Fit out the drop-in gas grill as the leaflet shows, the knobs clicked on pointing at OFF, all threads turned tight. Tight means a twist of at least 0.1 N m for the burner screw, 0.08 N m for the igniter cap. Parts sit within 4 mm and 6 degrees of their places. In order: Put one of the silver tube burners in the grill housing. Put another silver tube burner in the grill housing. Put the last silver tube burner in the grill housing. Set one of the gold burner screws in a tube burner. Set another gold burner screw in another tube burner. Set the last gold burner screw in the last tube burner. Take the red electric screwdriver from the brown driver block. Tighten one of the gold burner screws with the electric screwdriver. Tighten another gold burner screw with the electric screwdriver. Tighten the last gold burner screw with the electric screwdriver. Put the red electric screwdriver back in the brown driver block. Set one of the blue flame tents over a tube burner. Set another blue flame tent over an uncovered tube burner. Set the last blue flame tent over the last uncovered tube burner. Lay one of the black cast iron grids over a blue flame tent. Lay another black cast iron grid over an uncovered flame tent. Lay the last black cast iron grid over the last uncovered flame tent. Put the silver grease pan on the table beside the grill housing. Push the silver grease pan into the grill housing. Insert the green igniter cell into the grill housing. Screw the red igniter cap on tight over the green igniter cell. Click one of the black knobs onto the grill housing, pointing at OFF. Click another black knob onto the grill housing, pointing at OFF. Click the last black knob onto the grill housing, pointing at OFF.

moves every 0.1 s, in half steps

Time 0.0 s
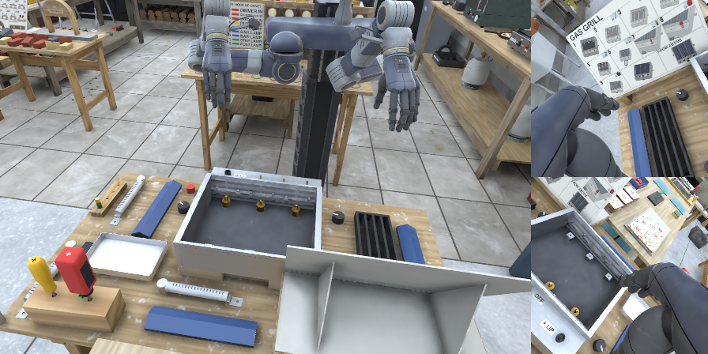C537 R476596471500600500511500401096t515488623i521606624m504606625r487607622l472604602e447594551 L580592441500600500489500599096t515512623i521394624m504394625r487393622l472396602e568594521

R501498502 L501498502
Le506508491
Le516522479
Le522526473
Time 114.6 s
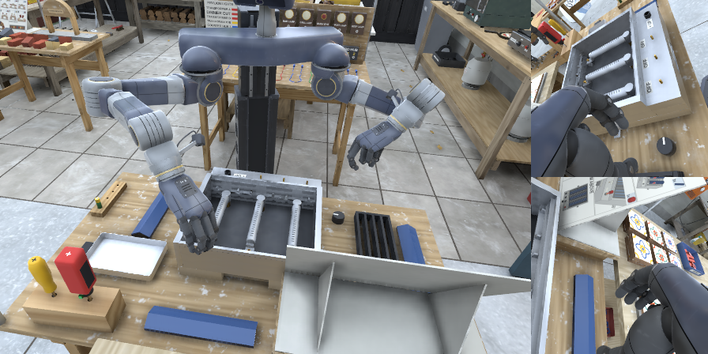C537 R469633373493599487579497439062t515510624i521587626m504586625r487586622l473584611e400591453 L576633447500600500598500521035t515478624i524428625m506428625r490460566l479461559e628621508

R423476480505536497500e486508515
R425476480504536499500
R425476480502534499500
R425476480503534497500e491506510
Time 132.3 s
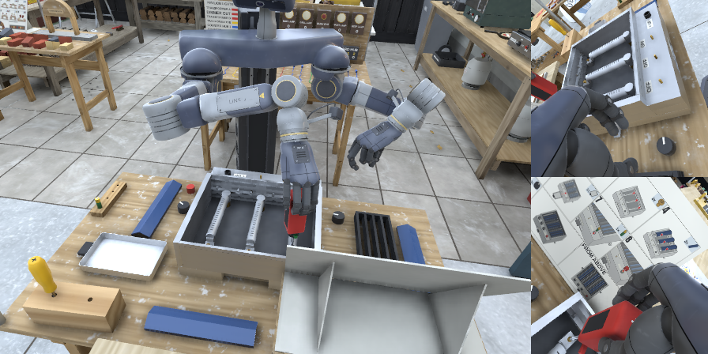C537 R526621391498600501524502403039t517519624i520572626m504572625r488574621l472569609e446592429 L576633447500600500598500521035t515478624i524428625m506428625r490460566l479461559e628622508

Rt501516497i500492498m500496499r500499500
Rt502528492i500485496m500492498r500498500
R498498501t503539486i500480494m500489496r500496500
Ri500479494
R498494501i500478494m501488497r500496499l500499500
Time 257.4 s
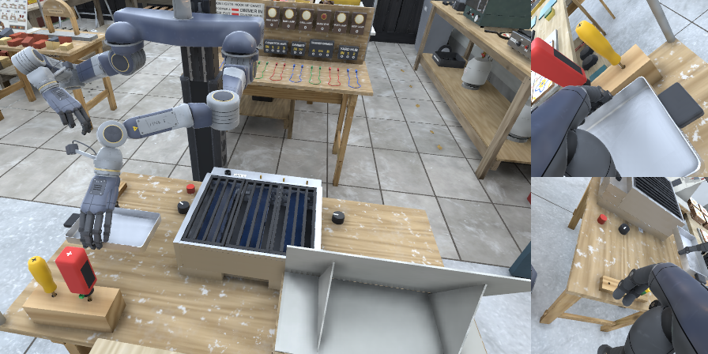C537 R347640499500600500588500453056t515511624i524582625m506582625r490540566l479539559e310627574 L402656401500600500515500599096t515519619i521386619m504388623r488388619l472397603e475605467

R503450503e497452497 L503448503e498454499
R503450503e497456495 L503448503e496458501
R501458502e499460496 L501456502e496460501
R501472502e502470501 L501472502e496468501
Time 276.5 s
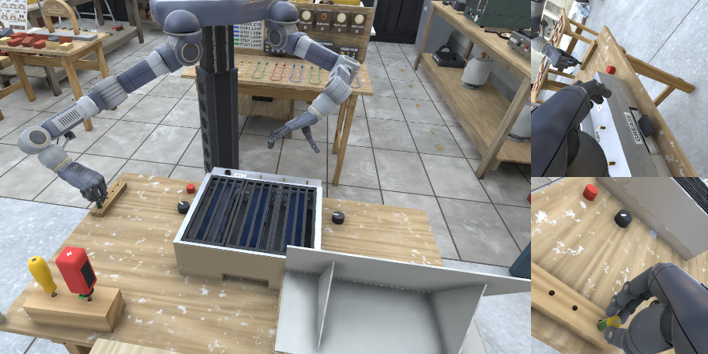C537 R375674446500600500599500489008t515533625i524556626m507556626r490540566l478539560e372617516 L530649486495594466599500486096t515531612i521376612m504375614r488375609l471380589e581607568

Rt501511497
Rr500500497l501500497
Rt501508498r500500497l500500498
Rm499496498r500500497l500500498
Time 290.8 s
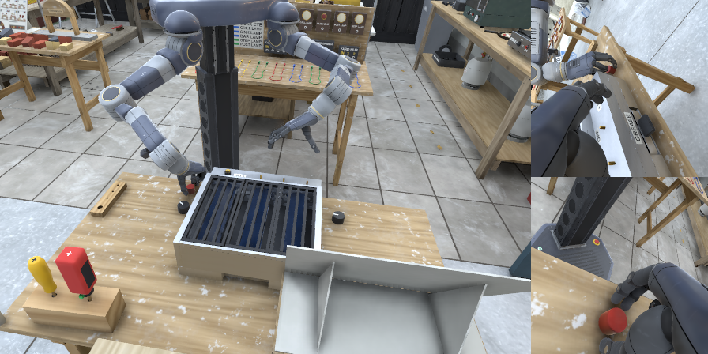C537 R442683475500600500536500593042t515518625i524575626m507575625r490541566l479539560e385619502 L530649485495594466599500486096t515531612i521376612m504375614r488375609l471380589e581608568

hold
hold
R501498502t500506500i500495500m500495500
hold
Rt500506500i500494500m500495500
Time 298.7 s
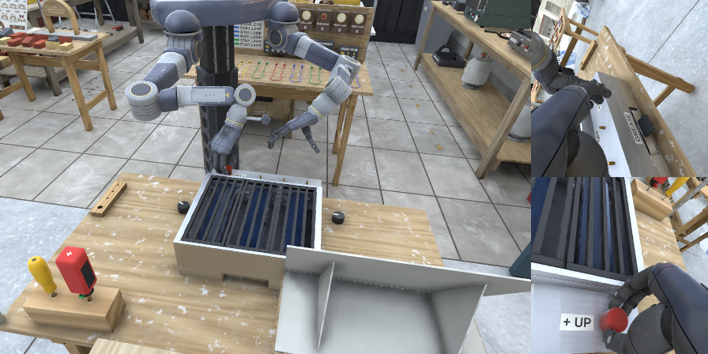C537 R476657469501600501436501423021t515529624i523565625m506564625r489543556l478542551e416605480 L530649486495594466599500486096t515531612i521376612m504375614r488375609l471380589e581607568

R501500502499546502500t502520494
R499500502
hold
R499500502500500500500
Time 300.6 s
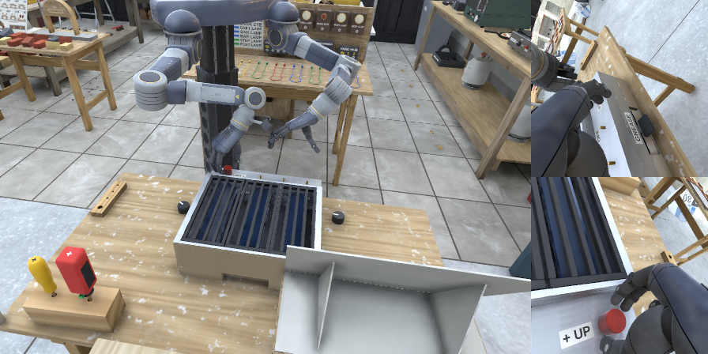C537 R476656469500600500422500438038t515520625i524573625m507573625r490540565l478540558e422596478 L530649486495594466599500486096t515531612i521376612m504375614r488375609l471380589e581607568

R501490502500436500500e462448502
R499496504500404500500l500500501e437446512
R497498503500394500500
R498498501501394498500l500499501e397460537
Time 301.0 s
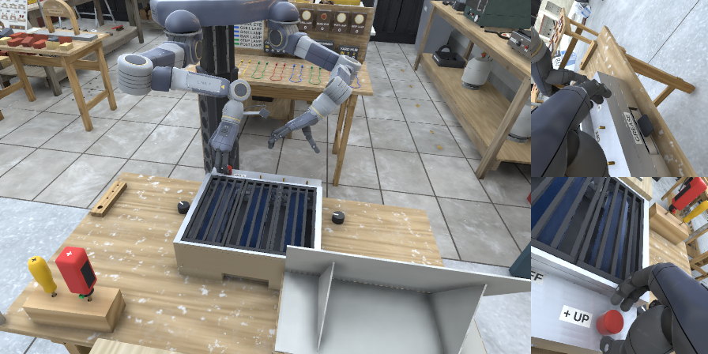C537 R476655469499600501473500404038t515520625i524573625m507573625r490540566l478540559e409585481 L530649486495594466599500486096t515531612i521376612m504375614r488375609l471380589e581607568

R499498502501394498500
R499498504500394500500e402462557
R499498504500398500500e423454556
R499498502501408498500
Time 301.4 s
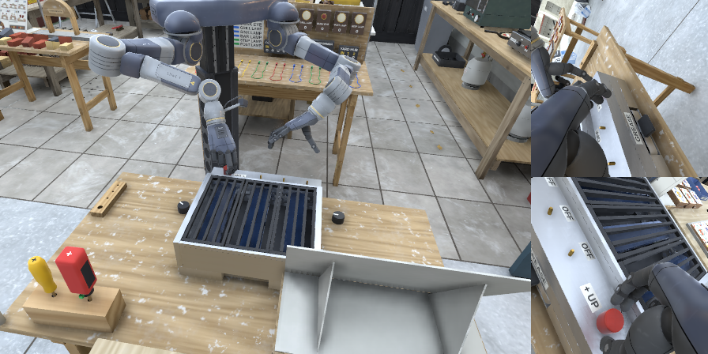C537 R476655469498600501550502414038t515520625i524573625m507573625r490540566l478539560e389576492 L530649486495594466599500486096t515531612i521376612m504375614r488375609l471380589e581607568

R500496500499428496500e462474535
R500496500499444496500e475492522
R500498500501450498500e487498511
R499498498500450500500e486520507
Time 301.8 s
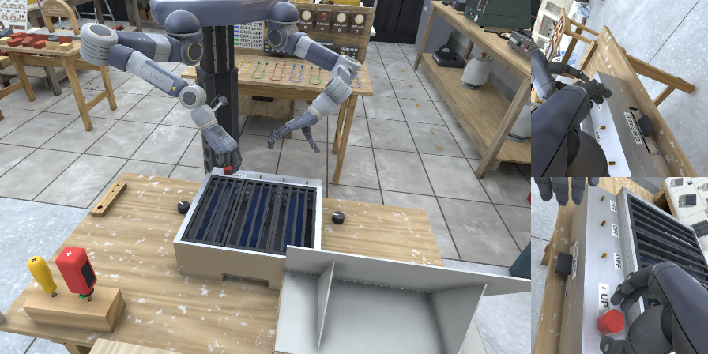C537 R476655469499600501585501447038t515520625i524573625m507573625r490540566l478539560e383572497 L530649486495594466599500486096t515531612i521376612m504375614r488375609l471380589e581607568

R500498500498448499500e478552506
R501498502499446498500e480586505
R501500502500444500500e487600501
R499500502500440500500e505604495
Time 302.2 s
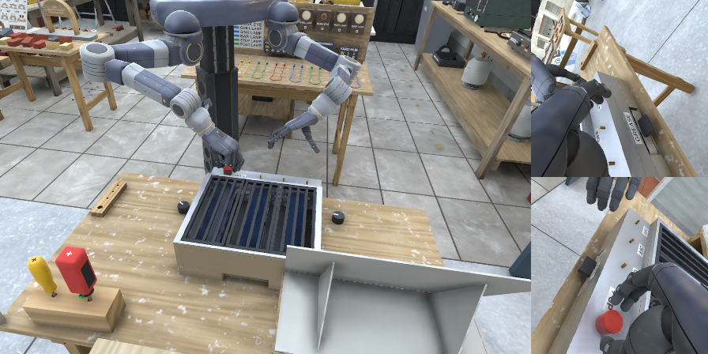C537 R476655469500600500599500484038t515520625i524573625m507573625r490540566l478539560e379588499 L530649486495594466599500486096t515531612i521376612m504375614r488375609l471380589e581608568

R499498502500422500500e530590481
R499500502499404502500
R501500502499394502500
R501498502500392500500e586500440
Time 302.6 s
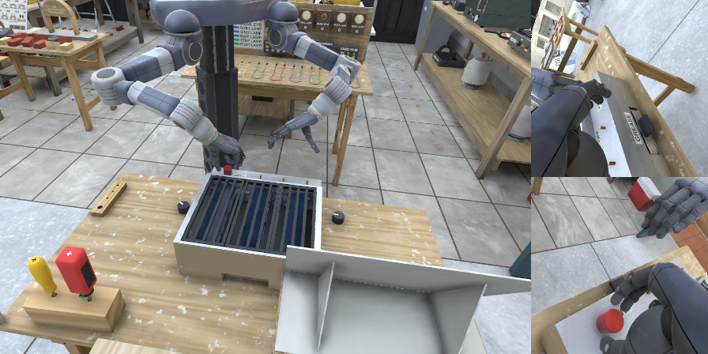C537 R475655469500600500586500550038t515520625i524573625m507573625r490540566l478539560e389602492 L530649486495594466599500486096t515531612i521376612m504375614r488375609l471380589e581607568

R501498502500392500500e594478440
R501500502498392501500e601474446
R501498502498392501500e603472455
R502498501498392501500
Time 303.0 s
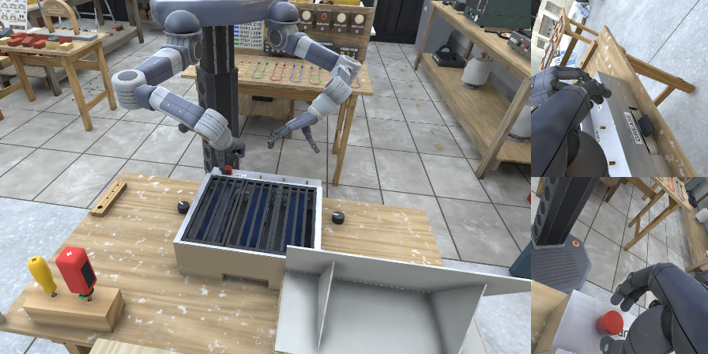C537 R476655469501600500522499598038t515520625i524573625m507573625r490540566l478539560e409597481 L530649485495594466599500486096t515531612i521376612m504375614r488375609l471380589e581607568

R502498501498392501500e596456474
R500500500497400503500e586436481
R500508500497438503500e556458490
R499516502e526492496
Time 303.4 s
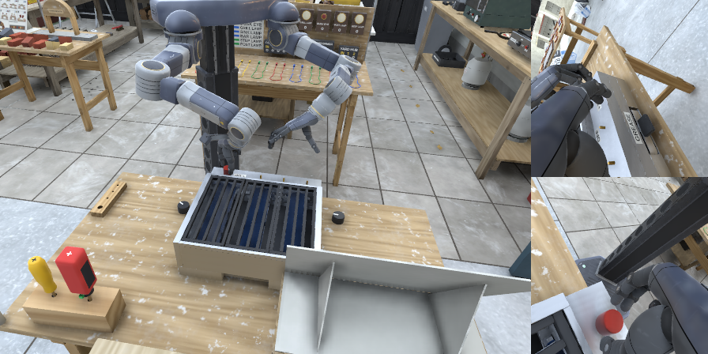C537 R476655469501600500458500591038t515520625i524573625m507573625r490540566l478539560e425588477 L530649486495594466599500486096t515531612i521376612m504375614r488375609l471380589e581607568

R498512501
hold
hold
hold
hold
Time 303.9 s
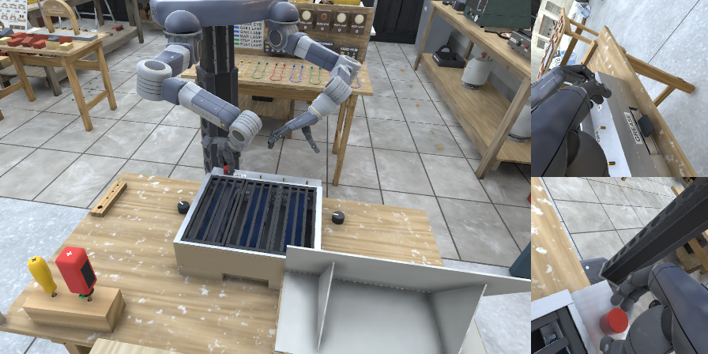C537 R476658469500600500455500589038t515520625i524573625m507573625r490540566l478539560e425588477 L530649486495594466599500486096t515531612i521376612m504375614r488375609l471380589e581607568

Re504516499
Re498528501
Rt500502500i500498500m500499500e502530501
R499500502t500505500i500495500m500495500
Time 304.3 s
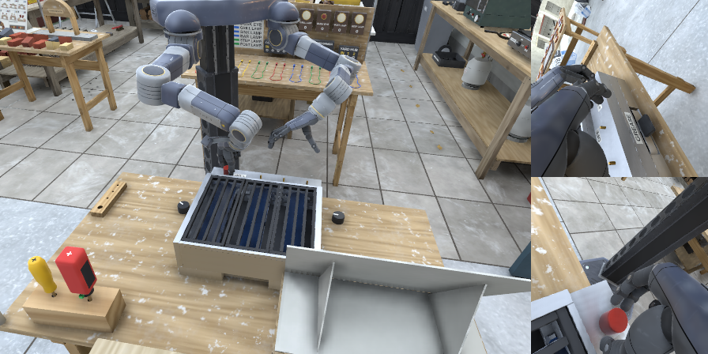C537 R476657469500600500455500589038t515520625i524573625m507573625r490540566l478539560e424593477 L530648486495594466599500486096t515531612i521376612m504375614r488375609l471380589e581607568

Rt500505500i500495500
Rt500505500i500495500m500495500
Rt500505500i500495500m500495500
Rt500504500i500495500m500495500
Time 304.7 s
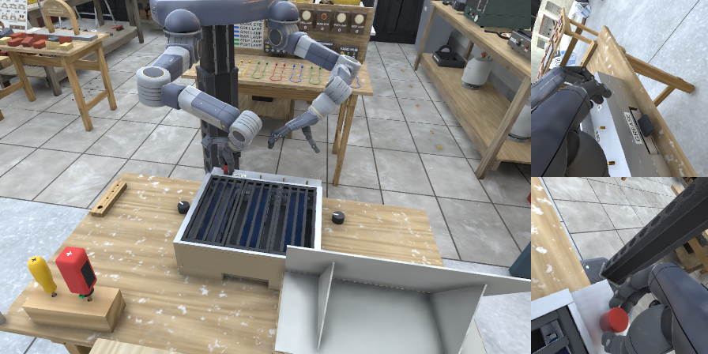C537 R476658468500600500455500589026t515526625i524567626m507567625r490540566l478539560e424593477 L530649486495594466599500486096t515531612i521376612m504375614r488375609l471380589e581607568

Rt499500500i500497500m500495500
Rt500506498i499497499m500498499
R499500502t501514496i499494498m499495498r500500497l501501498
Rt502522493i499491497m499492496
Rt502520494r500500497l501501497
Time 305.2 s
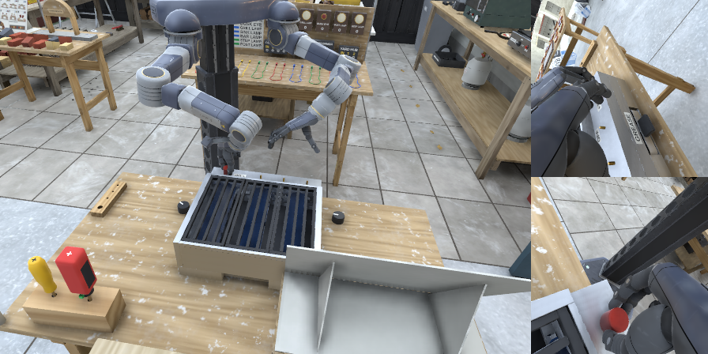C537 R476658468500600500455500589023t515528624i524565625m506566625r490540564l479539559e424593477 L530649486495594466599500486096t515531612i521376612m504375614r488375609l471380589e581607568

Rt501520494i499490497m500491496r500500497l501500497
hold
Ri498490497r500500497l500500498
Rr500501497l500500498
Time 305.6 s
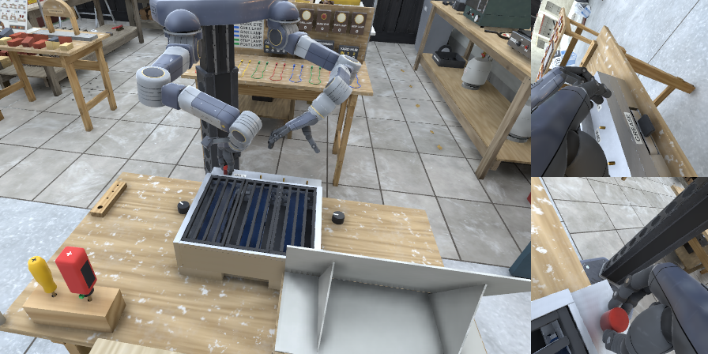C537 R476658468500600500455500589022t515529624i524565625m506565625r490540561l479540555e424593477 L530649486495594466599500486096t515531612i521376612m504375614r488375609l471380589e581607568

R499498502500532500500e487492501
R499498502500576500500r500501497l500501498e455500507
R499500502500600500500e430514515
R499500504501606498500e413514523
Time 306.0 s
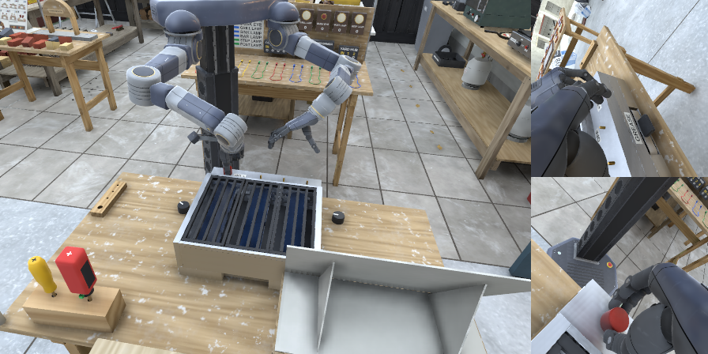C537 R476658468499600500502500600021t515529624i524565625m506566625r490541557l478541553e415594479 L530649486495594466599500486096t515531612i521376612m504375614r488375609l471380589e581607568

R499500504501606498500t503519494r500501499l500501498
R499498502500606500500
R499498502500608500500
R499500502498608499500e413506554
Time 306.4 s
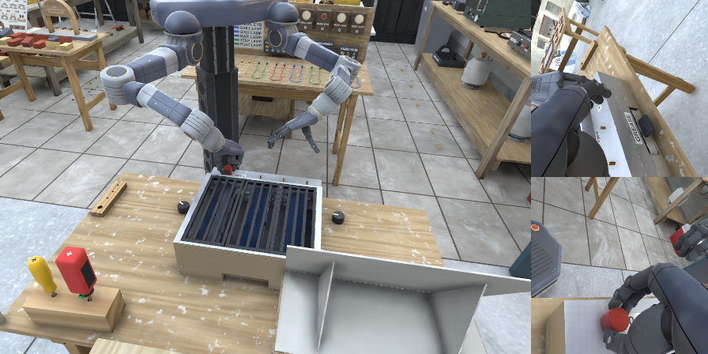C537 R476658469499600500567500574021t515529624i524565625m506566625r490542557l478541551e394597488 L530649486495594466599500486096t515531612i521376612m504375614r488375609l471380589e581608568

R499500502498604499500e427486551
R499500502500600500500e441462542
R499500502500586500500
R499498502498566499500
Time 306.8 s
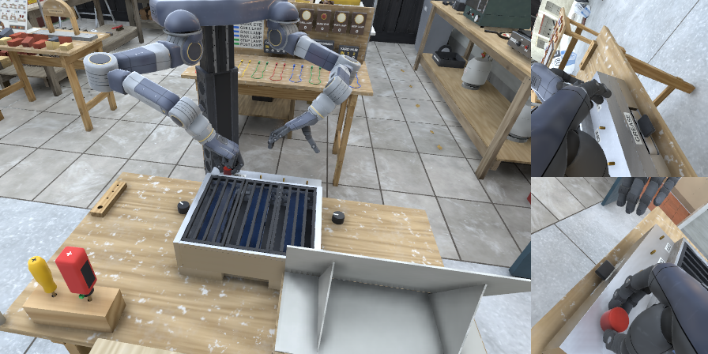C537 R476658469499600500600501506021t515529624i524565625m506566625r490542556l478542551e381590497 L530649486495594466599500486096t515531612i521376612m504375614r488375609l471380589e581607568

R499500502498554499500e501438502
R499500502500552500500
R499498502500550500500e525422490
R499500502500548500500
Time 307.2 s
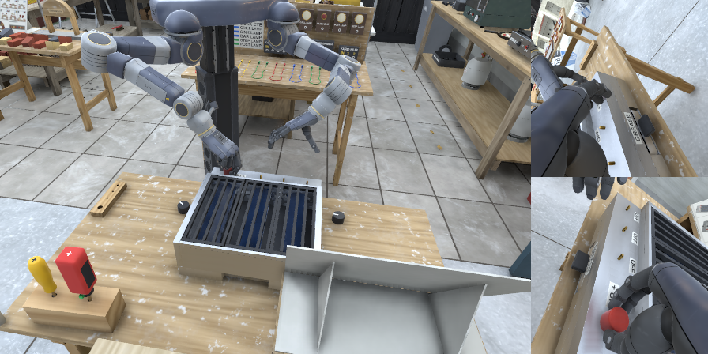C537 R476658469500600500592500460021t515529624i524565625m506566625r490542556l478542551e383575497 L530649486495594466599500486096t515531612i521376612m504375614r488375609l471380589e581607568

R499500504500548500500
R499498504500548500500
R499500502500548500500
R499500502499562502500e516556477
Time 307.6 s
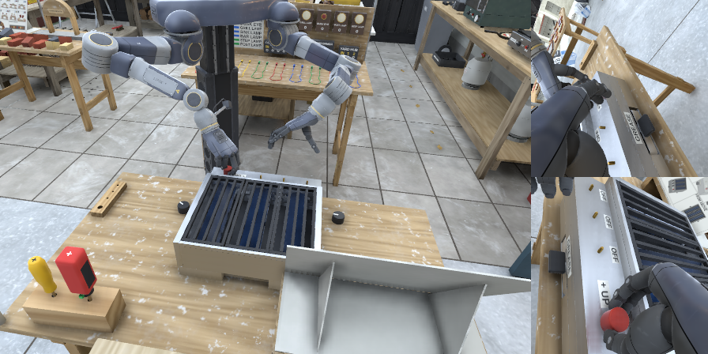C537 R476658469500600500572500430021t515529624i524565625m506566625r490542556l478542551e383579496 L530649486495594466599500486096t515531612i521376612m504375614r488375609l471380589e581607568

R499500502499584502500
R501500502500598500500e568560448
R502500501500604500500
R500500500499608502500e606550445
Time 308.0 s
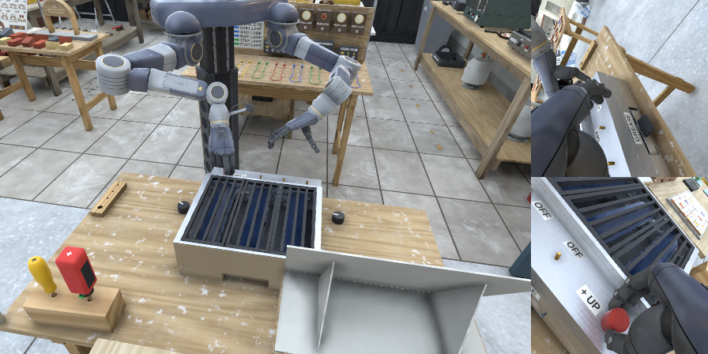C537 R476658469501600500520500402021t514529624i524565625m508566625r490542556l478542551e396592486 L530649486495594466599500486096t515531612i521376612m504375614r488375609l471380589e581608568

R498502499502610501500e613540457
R498502499504610501500t506519494m498490496r500501499e611506465
R498500501504608501500e600466473
R499498502502584501500e577456483
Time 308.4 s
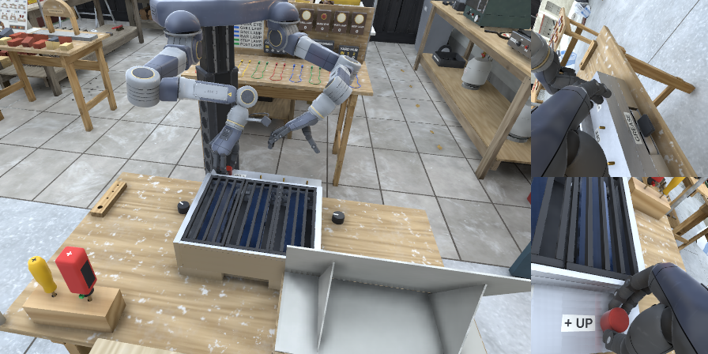C537 R476658469501600500434500425021t516529624i524564625m506565625r490543556l478542551e419593478 L530649486495594466599500486096t515531612i521376612m504375614r488375609l471380589e581607568

R499498502501540502500
R499498504502512501500
hold
Rt502519494
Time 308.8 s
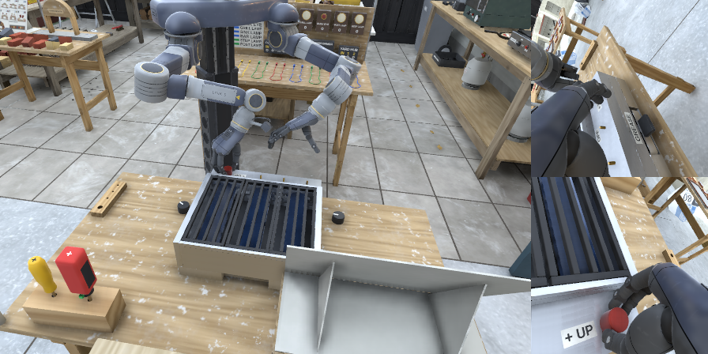C537 R476658469500600500421500438021t516529624i524564625m506565625r490543556l478542551e423590477 L530649486495594466599500486096t515531612i521376612m504375614r488375609l471380589e581608568

Rt501510498i499495499m500496499
Rt499500500i500499500m500501500
Rt500499500i500501500m500502500
Rt500498500i500503500m500503500
Rt500497500i500504500m500503500
Rt500494500i500507500m500506500r500499502l500499501
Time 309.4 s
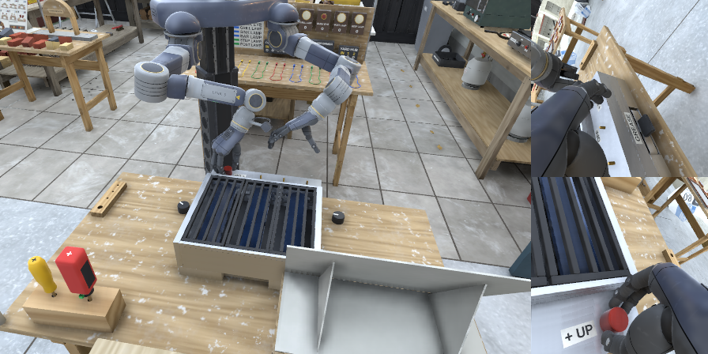C537 R476658469500600500421500438028t516526624i524568626m506568625r490543556l478542551e423590477 L530649486495594466599500486096t515531612i521376612m504375614r488375609l471380589e581608568

Rt499494500i500505500r500497503l501498505
Rt499496500r500498506l500499504
Rr500499504l501498504
Rl501499504
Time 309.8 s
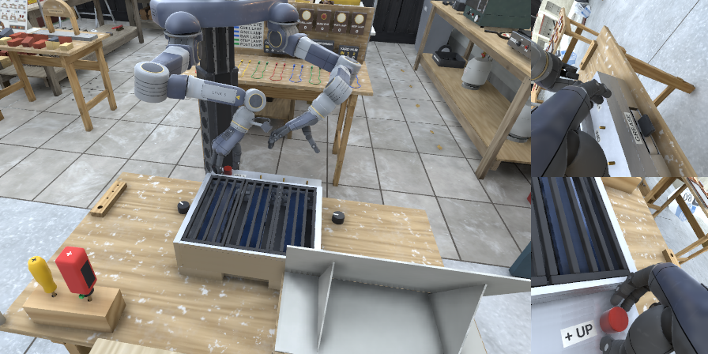C537 R476658469500600500421500438038t515521624i524573626m506573625r490540560l478540555e423590477 L530649486495594466599500486096t515531612i521376612m504375614r488375609l471380589e581608568

R499498502r500500502l501499504
R499496502r500500502l500501503e502488499
R500490500r500500502l500500502e506474500
R500482500r500500502l500500501e508470500
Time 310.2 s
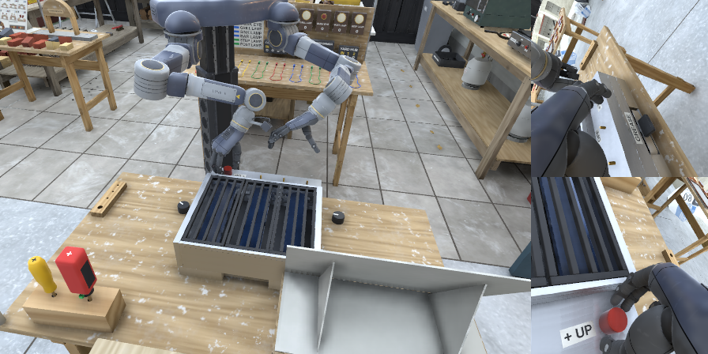C537 R476657469500600500422500438038t515520624i524573626m506573625r490541563l479539559e424587477 L530649486495594466599500486096t515531612i521376612m504375614r488375609l471380589e581607568

R499482502500474500500r500500502e495448505
R499490502500432500500r500500502e470434511
R497496503500404500500e435456518
R499498504500394500500
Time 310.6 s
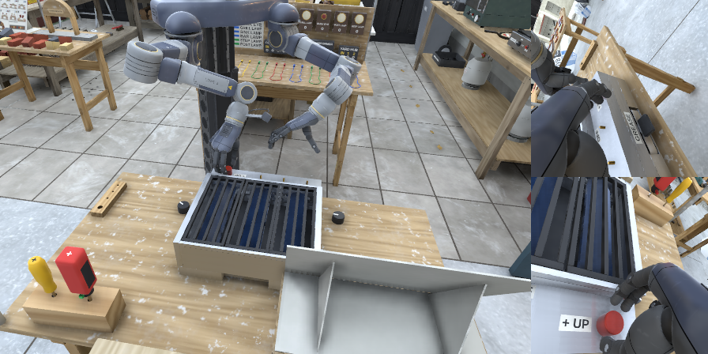C537 R476655469500600501456500410038t515520624i524573626m506573625r490540566l479539559e417576480 L530649486495594466599500486096t515531612i521376612m504375614r488375609l471380589e581608568

R499500504500392500500e392498533
R499498502501392498500
R499498502501400498500e391502554
R499500502499412498500m501502501
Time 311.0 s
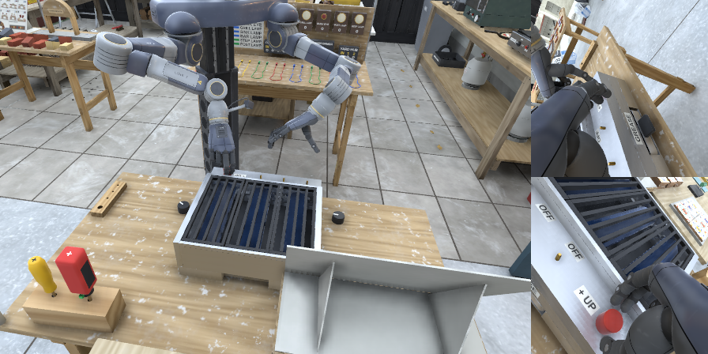C537 R476655469499600501533501406038t515520624i524573626m506573625r490540566l479539559e394575489 L530649486495594466599500486096t515531612i521376612m504375614r488375609l471380589e581608568

R499500502501422498500e443486543
R500498500501432498500e462486533
R500496500499440498500e473500524
R500498500499446498500m500499500e477512517
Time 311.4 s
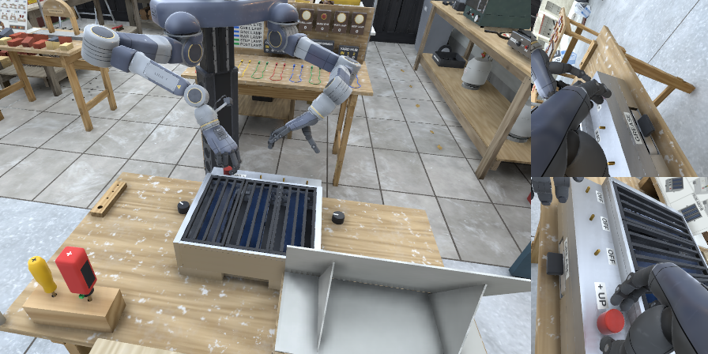C537 R476655469499600500577501436038t515520624i524573626m507574626r490540566l479539559e384573497 L530649486495594466599500486096t515531612i521376612m504375614r488375609l471380589e581608568

R500498500501450498500e485524509
R500498500500448500500
R500498500500446500500e481566503
R501498502500444500500e485606502
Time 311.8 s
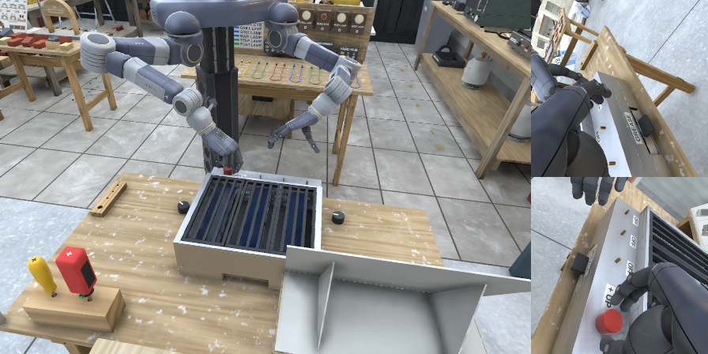C537 R476655469499600500596501471038t515520624i524573626m507573626r490540566l479539559e380581498 L530649486495594466599500486096t515531612i521376612m504375614r488375609l471380589e581608568

R499500504500442500500e498612499
R499500502500428500500e523594485
R499498502500408500500
R501500502500396500500
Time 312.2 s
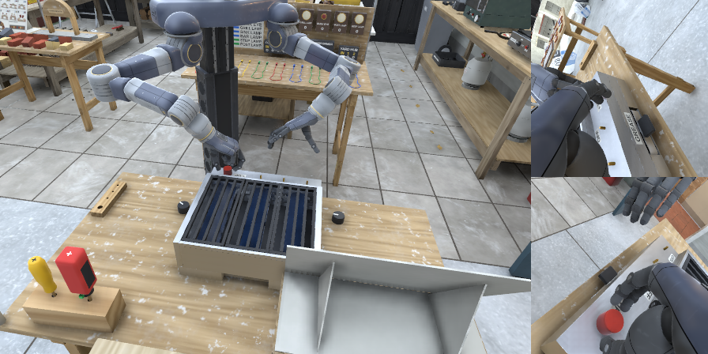C537 R475655469500600500597500526038t515520624i524573626m507573626r490540566l479539559e384601496 L530649486495594466599500486096t515531612i521376612m504375614r488375609l471380589e581608568

R504498501498392499500e584508441
R501498502498392499500e592486440
R499498502499392502500e600470444
R501498502498392501500
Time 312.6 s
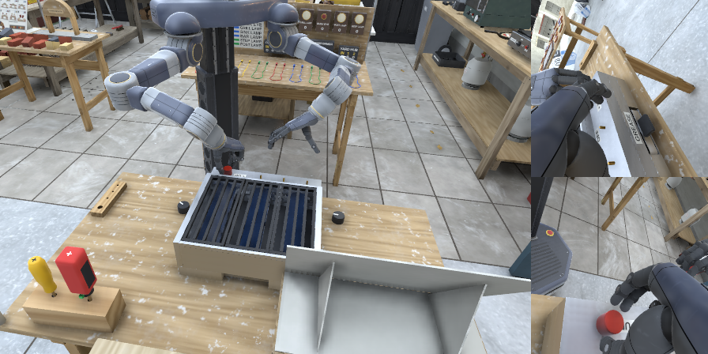C537 R476655469501600500555499583038t515520624i524573626m507573626r490540566l479539559e402600484 L530649485495594466599500486096t515531612i521376612m504375614r488375609l471380589e581608568

R502498501498392501500e601472463
R502500501497394503500e599460470
R502498501497394503500e591436478
R499506502498426501500e565448488
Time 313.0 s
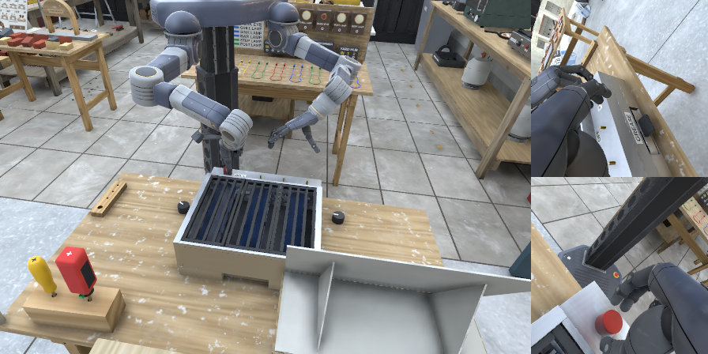C537 R476655469501600500467500594038t515520624i524573626m507573626r490540566l479539559e422591478 L530649485495594466599500486096t515531612i521376612m504375614r488375609l471380589e581608568

R499514502499470502500
R498514501
hold
R500500500498500499500
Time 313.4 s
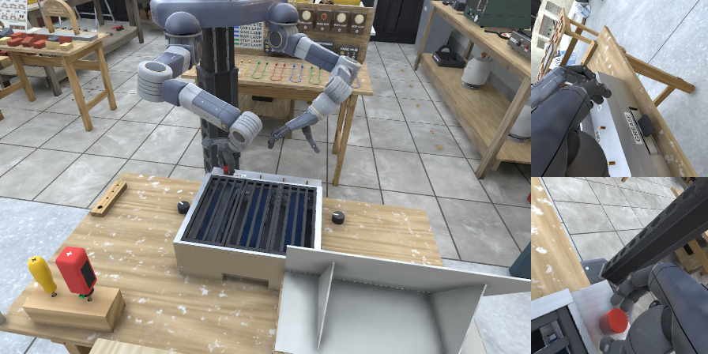C537 R476658469500600500455499589038t515520624i524573626m507573626r490540566l479539559e425589477 L530649486495594466599500486096t515531612i521376612m504375614r488375609l471380589e581608568

hold
hold
Re502512501
Re498526501
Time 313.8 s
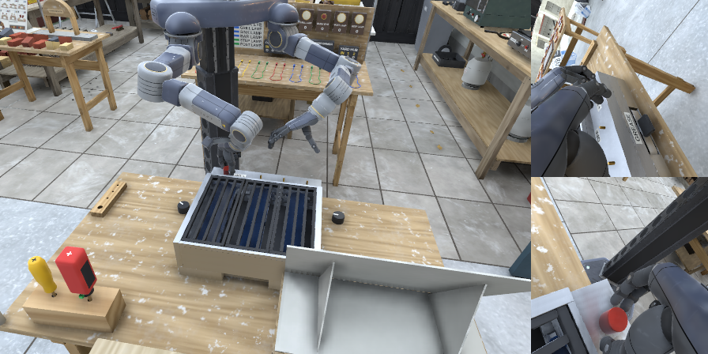C537 R476658468500600500455500589038t515520624i524573626m507573626r490540566l479539559e425590477 L530649486495594466599500486096t515531612i521376612m504375614r488375609l471380589e581608568

Re498530501
Rt500505500i500494500m500494500
hold
Rt500505500i500494500m500494500
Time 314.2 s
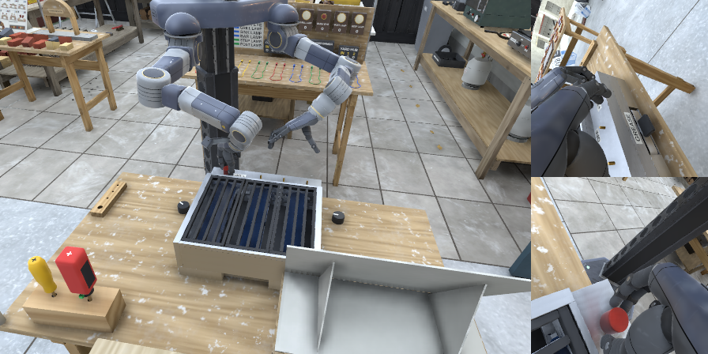C537 R476658468500600500455500589033t515522624i524570626m507570626r490540566l479539559e424594477 L530649486495594466599500486096t515531612i521376612m504375614r488375609l471380589e581608568

R499500504t500504500i500494500m500494500
Rt500504500i500494500m500494500
R499500502t500504500i500494500m499499499
Rt500504499i499497499m499497498
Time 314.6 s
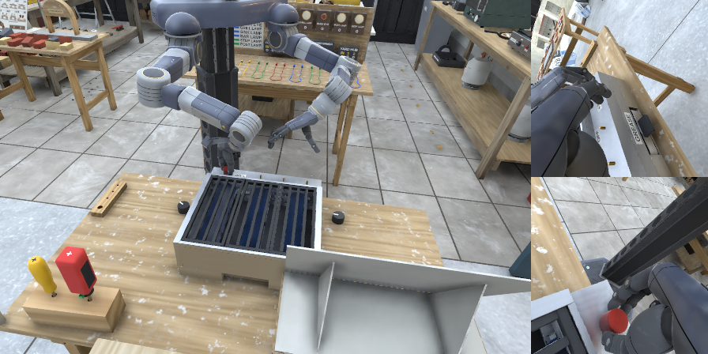C537 R476658469500600500455500589023t515526625i524564626m506565626r490540566l479539559e424594477 L530649486495594466599500486096t515531612i521376612m504375614r488375609l471380589e581608568

Rt501511497i499495498m499493497r500500498l500501498
Rt501514496i498493497m500492497r500500497l501500497
Rl501500497
Rt501513496i499491497m500492497r500500497l501501497
Ri499491498r500500497l501500498
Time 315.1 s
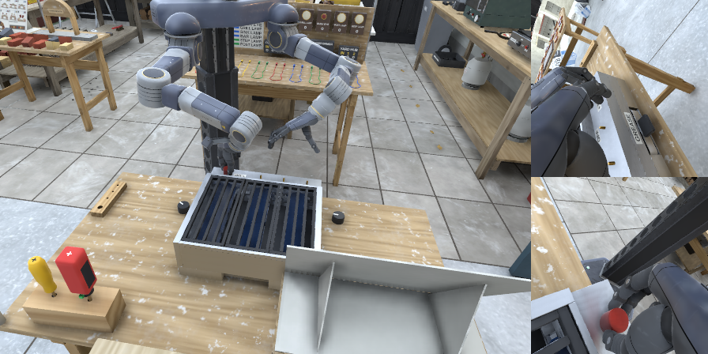C537 R476658469500600500455500589021t515528624i524564625m506565625r490540563l479539556e424594477 L530649486495594466599500486096t515531612i521376612m504375614r488375609l471380589e581608568

Rl500500498
Rr500500497l500500498
R499498502500520500500e491492502
R499500502500564500500r499501497l500501498e468498504
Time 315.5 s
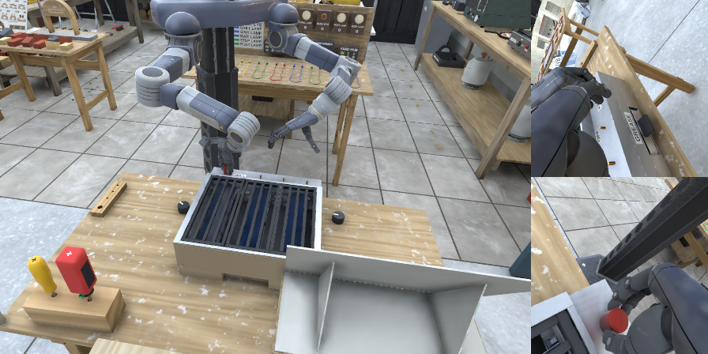C537 R476658469500600500460500592021t515528624i524563626m506564625r491540559l479540554e424593477 L530649486495594466599500486096t515531612i521376612m504375614r488375609l471380589e581608568

R499500502500596500500
R499500502499606498500t501515496i498491497m500491497l500501498e416514519
R499500502498606499500t501518495i498490497r500501499
R499498502500606500500t501520494i498489496m500490496r500501499l500501499
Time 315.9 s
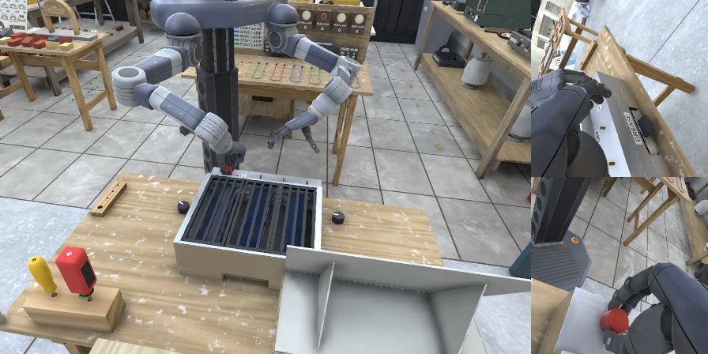C537 R476658469499600499536501593021t515528624i524563626m506564625r490541557l478541552e406596482 L530649486495594466599500486096t515531612i521376612m504375614r488375609l471380589e581608568

R499500502501608498500
R498500501498608499500r500501499
R498498501498604499500t502520494i498490497m499490497e422490552
R499500502498600499500
